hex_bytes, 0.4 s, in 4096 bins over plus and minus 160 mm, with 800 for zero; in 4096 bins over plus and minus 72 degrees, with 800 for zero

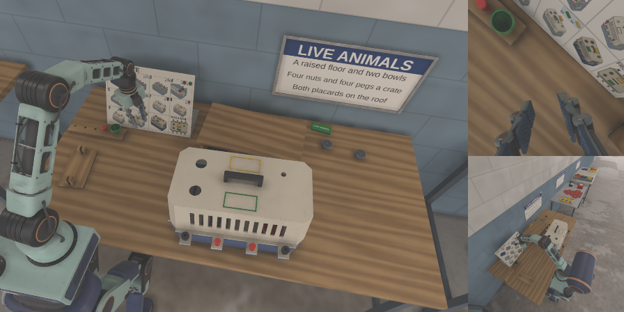R -350 997 889, 2 100 3, 68 -3 73, 37. Base. Camera 1192, 4 81 58, 100 -5 0

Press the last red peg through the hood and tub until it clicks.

C7765890881E7F366DBA8800800800
